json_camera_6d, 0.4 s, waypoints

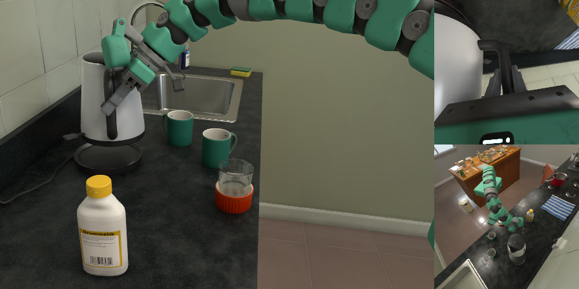R -230 -80 801, -66 74 10, 27 36 -89, 22. Camera 512, 6 -89 -44
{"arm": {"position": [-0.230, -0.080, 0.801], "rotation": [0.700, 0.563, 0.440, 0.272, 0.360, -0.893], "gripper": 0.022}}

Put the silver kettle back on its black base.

{"arm": {"position": [-0.257, -0.054, 0.851], "rotation": [0.685, 0.561, 0.465, 0.274, 0.393, -0.878], "gripper": 0.000}}
